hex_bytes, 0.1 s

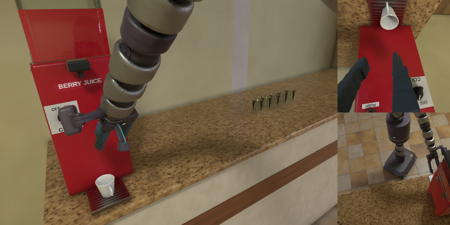R -249 306 597, -48 72 50, -73 -1 -68, 64. Camera 1514, -3 34 94, 100 8 0

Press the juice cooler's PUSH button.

72D78777E806759803800
